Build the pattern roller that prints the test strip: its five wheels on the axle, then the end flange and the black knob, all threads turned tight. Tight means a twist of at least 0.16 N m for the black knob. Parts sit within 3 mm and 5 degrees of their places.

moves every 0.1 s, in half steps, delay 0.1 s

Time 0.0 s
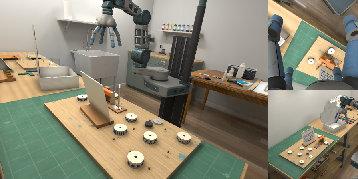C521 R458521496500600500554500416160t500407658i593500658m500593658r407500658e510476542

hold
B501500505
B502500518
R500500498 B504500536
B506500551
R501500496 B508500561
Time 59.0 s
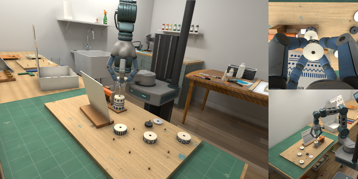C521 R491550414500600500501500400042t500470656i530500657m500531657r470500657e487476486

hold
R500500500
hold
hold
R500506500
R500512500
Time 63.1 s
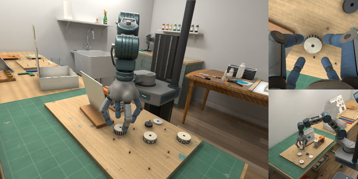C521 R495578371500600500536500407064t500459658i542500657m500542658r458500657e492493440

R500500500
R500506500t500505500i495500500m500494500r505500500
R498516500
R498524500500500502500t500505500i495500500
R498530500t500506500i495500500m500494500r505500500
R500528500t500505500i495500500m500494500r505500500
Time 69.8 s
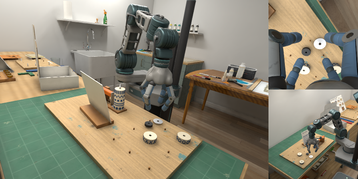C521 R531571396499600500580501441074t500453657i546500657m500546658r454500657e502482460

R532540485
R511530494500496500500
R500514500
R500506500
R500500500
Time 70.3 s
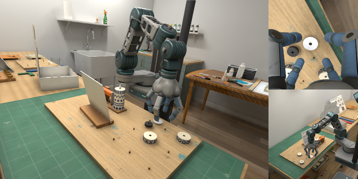C521 R537578393499600500586501448074t500453657i546500657m500546658r454500657e507486453

hold
hold
R498510500t500511500i489500500m500488499r511500500
R498520498m500488499
R500528498498500498500t500511500i489500500m500489500r511500500
R500530498t500505499i491500498m500491498r509500498
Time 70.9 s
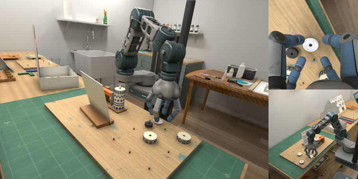C521 R536581393500600500586500448056t500463657i538500657m500537657r462500657e507486452

R500524500500500500500t500503500i497500500m500497500r503500500
R500514500t500507498i489500497m500489497r510500497
R504504499t500499501i502500501m500501501r498500501
R508500501t500506498i491500497m500491497r509500497
R510500501t500497501i505500502m500505502r496500502
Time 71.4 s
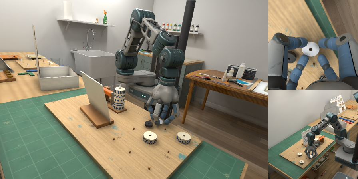C521 R537585393500600500586500448042t500468657i530500656m500529656r470500656e508487451

R508500501
R504500501r494500502
Ri503500501
hold
hold
R490502497t500504500i495500500m500495500r505500500
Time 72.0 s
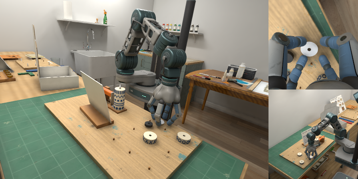C521 R538586393500600500586500448047t500467657i533500657m500533658r466500657e509487450

R483504494r505500500
R485502496t500504500i495500500m500495500
Rt500504500i495500500m500495500r505500500
Rt500504500i495500500m500495500r505500500
Rt500502500i495500500m500497500
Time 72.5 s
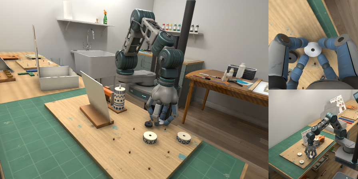C521 R536586392500600500586500448038t500471657i528500658m500528658r471500658e508488450

Rt500505498i492500496m500491496r508500497
R500500500i492500496
Rt500504498
R500500500m500496498
Rt500503499i495500499m500496499r505500498
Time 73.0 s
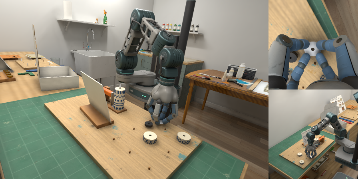C521 R536585392500600500586500448026t500475656i522500655m500520655r477500656e508487450

Rt500503499i496500499m500496499r505500498
Rt500504499i495500498m500494498r505500498
Ri494500497m500493497r506500497
Rt500503499i492500497m500492497r508500497
R500496500t500504498i491500496m500491496r509500496
R498486500i490500496m500490496r510500496
R494470503t500505498i489500495m500489495r511500495
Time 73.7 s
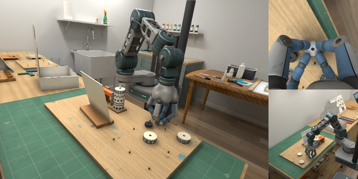C521 R536585393500600500586500448023t500478655i520500655m500519655r479500655e508487450

R485454506500496500500t500506497i488500494m500488494r512500494
R466442515500490500500t500507497i486500493m500487493r513500494
R447436525500486500500t500508496i485500492m500486492r514500493
R432432534500482500500m500485492r515500492
R422432537500480500500
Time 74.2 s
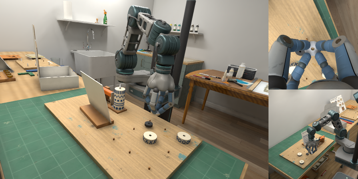C521 R529573395500600500589500454022t500478655i520500655m500519655r479500655e502483458

R416434538500480500500m500486493r514500493
R413438542502480500500
R411442543502480500500i486500493
R411448543502480502500
R417460540500482502500t500507497
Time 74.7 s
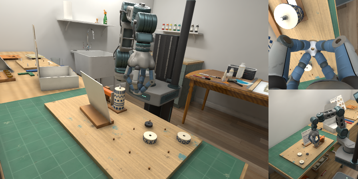C521 R508556406501600499596499470022t500478655i520500655m500519655r479500655e491477476

R428474534500484502500
R445488526502488500500
R464498517502492500500
R481502509
R492502503500498502500
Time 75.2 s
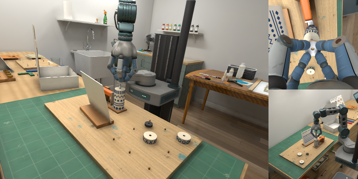C521 R491550414501600500599499483022t500478655i520500655m500519655r479500655e487476486

hold
hold
hold
R500506502
R500514500
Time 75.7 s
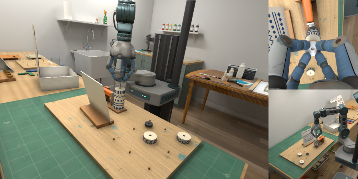C521 R490550415500600500599500484022t500478655i520500655m500519655r479500655e487476486

R500524500
R500528500
R500528500
R500522500
R500514502
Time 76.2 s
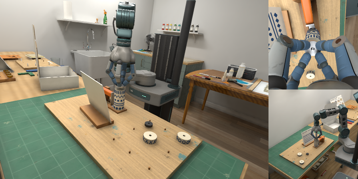C521 R490556415500600500599500484022t500478655i520500655m500519655r479500655e487476485

hold
hold
R500498500m500487493r513500494
R500494500t500502498i493500496m500494496r506500496
R500486500t500493501i506500500m500507500r494500500
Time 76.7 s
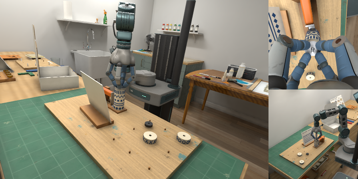C521 R490558415500600500599500484022t500478655i520500655m500519655r479500655e487477485

R500480500t500486502i515500502m500517502r485500502
R505476493500496500500t500485503i518500503m500519503r483500503
R514478484500492500500t500491502r487500503
R530490466500490500500i506500501m500506501r494500501
R546508453500486500500
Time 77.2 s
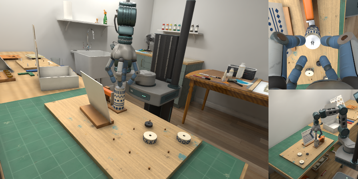C521 R492553412500600500599500488054t500463657i536500657m500536657r464500657e487476484

R560524439500482500500
R572536434500482500500
R576548433500482500500
R576558435498484500500e534528425
R572562440498484500500
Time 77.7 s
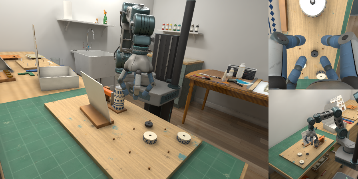C521 R509561396500600501600500503055t500463658i537500657m500537657r463500657e493479467

R567560446498484498500
R555558456498486498500
R538554469498490498500
R518540485
R507528495
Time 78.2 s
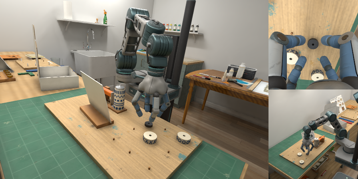C521 R523576385500600500599500515055t500463658i537500657m500537657r463500657e502487450

hold
R500504502500500500500
R498500500
hold
hold
R500508500t500505500i495500500m500495500r505500500
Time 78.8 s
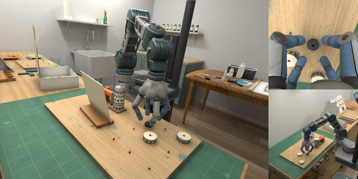C521 R523579384500600500599500515055t500463658i537500657m500537657r463500657e502488448

R500520500
R500528498t500505500i495500500
R498528498t500505500i495500500m500495500r505500500
R498522500t500505500i495500500m500495500r505500500
R500514500t500505500i495500500r505500500
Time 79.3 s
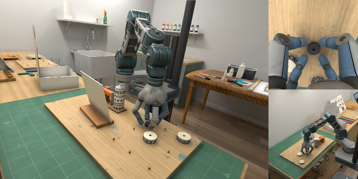C521 R523585384500600500599500515042t500470658i531500657m500531657r469500657e503489447

R500506500t500505500i495500500m500495500r505500500
R500502500t500505500i495500500m500495500r505500500
Rt500505500i495500500r505500500
Rt500505500i495500500m500495500r505500500
Rt500506500i495500500m500495500r505500500
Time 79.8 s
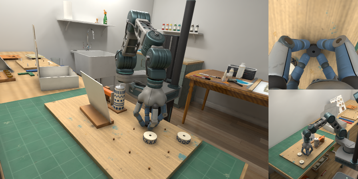C521 R523586384500600500599500515029t500477658i524500658m500525657r476500657e503490446

Rt500501500i499500500m500499500r501500500
Rt500510495i486500493m500486493r514500493
Rt500518489i472500484m500473484r527500484
Rt500525485i464500476m500464477r535500477
Rt500523486
hold
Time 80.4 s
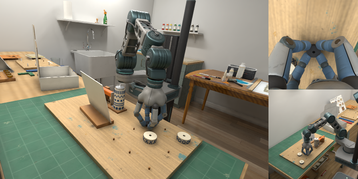C521 R523586384500600500599500515023t500480657i521500657m500522657r479500656e503490446

R500494500
R500482500
R493466505
R482450515
R466436531
